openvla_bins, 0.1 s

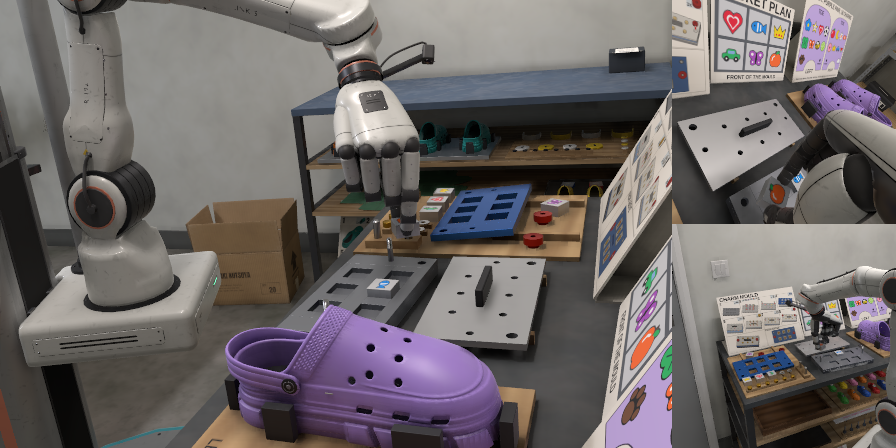R 94 -11 1030, 14 93 33, 14 31 -94, 14, tips 21 42 176, 21 91 178, 9 64 89, -15 61 79, -31 59 72. Base. Camera 1224, -11 -94 -31

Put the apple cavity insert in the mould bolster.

114 134 116 130 144 133 0 128 128 128 128 128 128 128 128 128 128 128 128 128 128 128 128 128 128
